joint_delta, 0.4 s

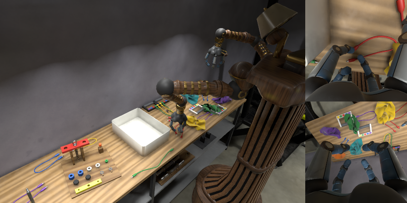R joints 42 102 -71 118 105 -103 41, 561 -131 483, 5 -6 -100, 79 61 1, 60, tips 0 -40 179, 40 0 179, 0 39 179, -39 0 179. L joints 64 97 -135 130 62 -53 -132, 436 340 48, 0 0 -100, 91 -42 0, 163, tips 0 149 154, 20 0 179, 0 -34 132, -20 0 179. Torso joints 398. Base. Camera -479 1331 1170, 66 -52 -54, -59 -81 5

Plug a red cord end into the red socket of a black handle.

R501496496504495503501501t500500500i500500500m500500499r500500500 L506449489465465485469501t500500500i500500500m500500500r500500501 T506 B500500500
